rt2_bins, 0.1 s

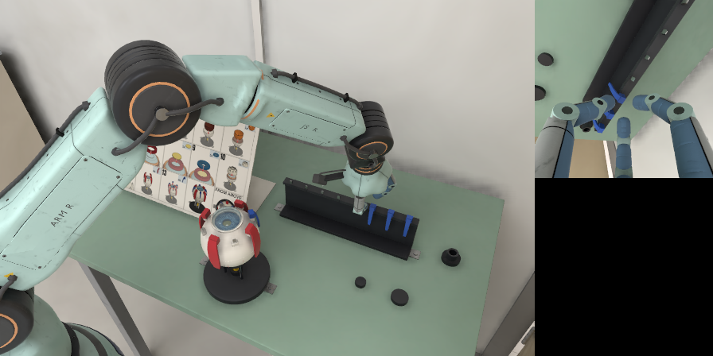R 528 -380 959, 35 1 -94, 94 2 35, 26, tips 0 -21 147, 18 10 146, -18 10 146. Base. Camera -121 -520 1646, 62 36 -70, 45 -89 -6

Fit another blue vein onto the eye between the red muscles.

0 130 126 124 128 128 128 209 128 128 128 128 128 128 128 128 128 128 128 128
